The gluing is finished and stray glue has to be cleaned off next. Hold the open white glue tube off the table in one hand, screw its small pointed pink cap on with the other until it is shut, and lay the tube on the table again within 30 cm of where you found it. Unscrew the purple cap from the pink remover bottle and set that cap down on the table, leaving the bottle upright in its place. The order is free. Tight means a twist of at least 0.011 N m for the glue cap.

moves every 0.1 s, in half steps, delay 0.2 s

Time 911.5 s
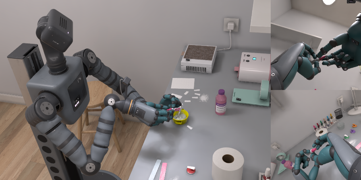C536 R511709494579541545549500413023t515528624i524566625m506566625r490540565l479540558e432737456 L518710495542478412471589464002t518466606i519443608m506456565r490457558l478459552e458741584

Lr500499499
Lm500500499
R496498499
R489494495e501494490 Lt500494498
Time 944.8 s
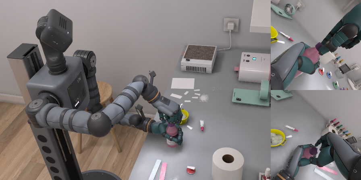C536 R513727497501600500595499469027t515518624i515576625m507544574r490540566l478539559e452679448 L519743487539507408408505461000t516461620i522446622m505456620r488447622l473442607e424754558

R498500502500546500500
R496498502500536500500
R496498500500522500500
hold
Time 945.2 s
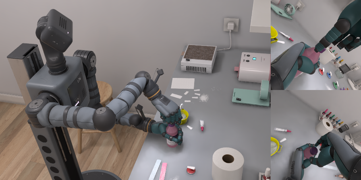C536 R513728497501600500581500442027t515518624i515576625m507544574r490540566l478539559e455679455 L519743487539507408408505461000t516461620i522446622m505456620r488447622l473442607e424754558

R500500500500502500500
hold
hold
Rt500505500i500495500
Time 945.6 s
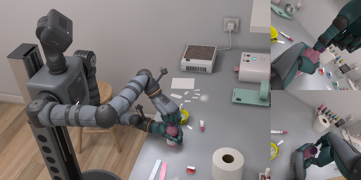C536 R513728497501600500575500434027t515518624i515576625m507544574r490540566l478539559e456679458 L519743487539507408408505461000t516461620i522446622m505456620r488447622l473442607e424754558

hold
Ri500496500
Rt500504500i500496500
Rt500504500i500496500
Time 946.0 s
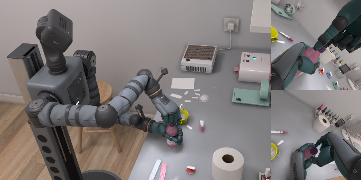C536 R513728497501600500575500433022t515522624i515572625m507544574r490540566l478539559e456679458 L519743487539507408408505461000t516461620i522446622m505456620r488447622l473442607e424754558

Rt500504500i500496500
Rt500504500i500495500
Rt500504500i500501500
Rt500504500i500501500
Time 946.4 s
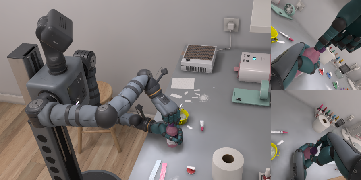C536 R513728497501600500575500434015t515526624i515569625m507544574r490540566l478539559e456679458 L519743487539507408408505461000t516461620i522446622m505456620r488447622l473442607e424754558

Rt500505500
Rt500504499i501493499m500500499
Rt501510497i502487497m500500497r500500497l501501498
Rt501515495i502481495
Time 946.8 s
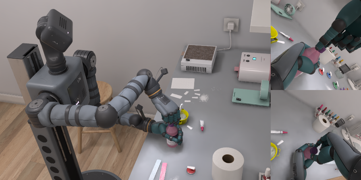C536 R513728497501600500575500434012t515530625i515569626m507544575r490540566l478539559e456679458 L519743487539507408408505461000t516461620i522446622m505456620r488447622l473442607e424754558

Rt501516495m500500497r500500497l501501497
R498498500500486500500t501516495m500500497r500500497
R498498500500466500500i503483495m500500497r500500497l500500498e488492471
R498498498500442500500m500500497r500500497l500500498
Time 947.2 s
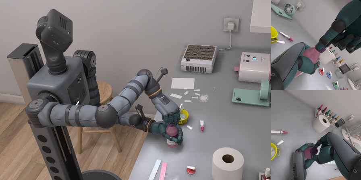C536 R513728497501600500575500434010t515531624i515567625m507544571r490540563l479540557e456679458 L519743487539507408408505461000t516461620i522446622m505456620r488447622l473442607e423754558

R498498498500418500500
R498498498500406500500m500500497r500501497l500501498
R498498498500402500500
R498498500500406500500m500500497r500501498l500501498e470510455
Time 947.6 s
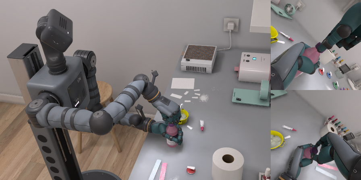C536 R513728497500600500596500471010t516531624i515567625m507544568r490540560l479540554e452679448 L519743487539507408408505461000t516461620i522446622m505456620r488447622l473442607e423754558

R498498500502416500500
R498498500502420500500m500501498r500501499l500501498
R498498500500422500500
R500498500500420500500
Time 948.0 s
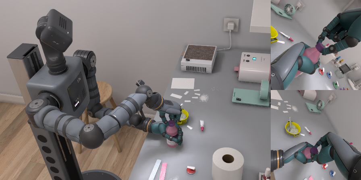C536 R513728497500600500592500540010t516531624i515567625m507544564r490541557l478541552e446682437 L519743487539507408408506461000t516461620i522446622m505456620r488447622l473442607e423754558

R500498502500418500500m500500499r499501499
R498498502500414498500
R496498502500418498500
R496498502500432500500
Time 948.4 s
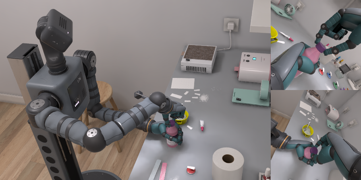C536 R514727497499600500552500585010t516531624i515567625m507545563r490542556l478542551e448688441 L519743487539507408408506461000t516461620i522446622m505456620r488447622l473442607e423754558

R498500502500454500500 Li499511496
hold
R496498500498496498500t500509498i501490498
Rt500501500i500499500
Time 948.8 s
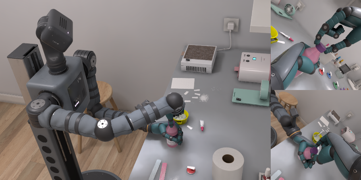C536 R514727497499600501505499600010t516531624i515566625m507545562r490543556l478542551e455688453 L519743487539507408408506461000t516461620i522446622m505456620r488447622l473442607e423754558

Rt500499500i500501500
Rt500499500i500502500
Rt500499500i500502500
Rt500498500i500503500
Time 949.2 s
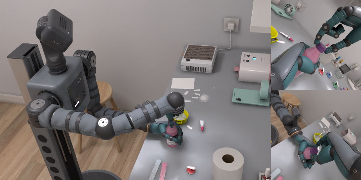C536 R514727497500600500503500600013t515529625i515568626m507545562r490543556l478542551e455688454 L519743487539507408408506461000t516461620i522446622m505456620r488447622l473442607e423754558

Rt500493500i500504500m500499504r500498502l500499501
Ri500502500m500499506r500498506l501498505
Ri500501500m500500506l500499504
Rm499500506l501498504
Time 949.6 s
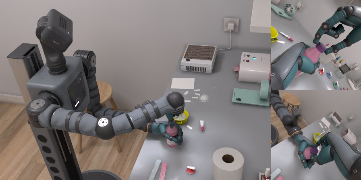C536 R514727497500600500503500600017t515525625i515571626m507545563r490542556l478542551e455688454 L519743487539507408408506461000t516461620i522446622m505456620r488447622l473442607e423754558

Rm499500505r500500502l501498503
Rm500499504r500500502l501499504
R498500500500508500500m500500502r500500502l500500502
R498500500500528500500m500500502r500500502l500500501
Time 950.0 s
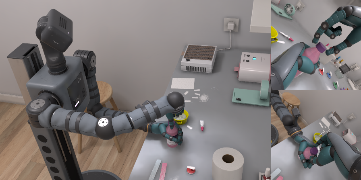C536 R514727497500600500503500600022t515521625i515572626m506544572r490540562l479539557e455688454 L519743487539507408408505461000t516461620i522446622m505456620r488447622l473442607e423754558

R496500500500552500500r500500502l500500501
R496500500500574500500
R496500500500584500500
R496498500502582500500
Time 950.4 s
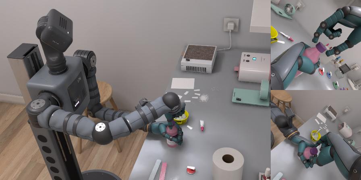C536 R514727497500600500524500597022t515521625i515573626m506543574r490540565l478539559e452689447 L519743487539507408408505461000t516461620i522446622m505456620r488447622l473442607e423754558

R496498502502580500500
R496498502500580500500
R496498502500582500500
R498500502500586500500
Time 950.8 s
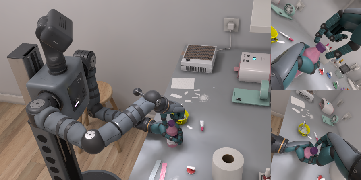C536 R513727497500600500577500564022t515521625i515573626m506543574r490540566l478539560e446687437 L519743487539507408408506461000t516461620i522446622m505456620r488447622l473442607e424754558

R499500504502592500500
R500498502502596500500
R500498502500598500500
R498500502500592500500
